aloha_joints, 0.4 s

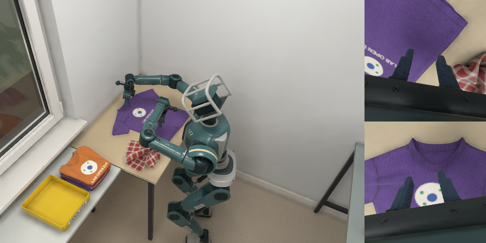R joints 86 47 -79 68 -101 90 21, 591 -370 88, 14 -5 -99, -3 -100 4, 44. L joints 98 -12 -89 88 -87 83 105, 323 -185 115, 6 -14 -99, -6 99 -15, 42. Torso joints 300. Base. Camera 111 1330 1649, 4 -71 -70, -99 -12 7
[1.714, -0.214, -1.546, 1.539, -1.520, 1.441, 1.826, 0.38, 1.495, 0.826, -1.371, 1.185, -1.765, 1.565, 0.369, 0.40, 0.300, 0.000, 0.000, 0.000]

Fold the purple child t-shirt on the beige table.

[1.708, -0.305, -1.600, 1.607, -1.529, 1.468, 1.717, 0.38, 1.474, 0.761, -1.374, 1.191, -1.803, 1.542, 0.639, 0.40, 0.300, 0.000, 0.000, 0.000]
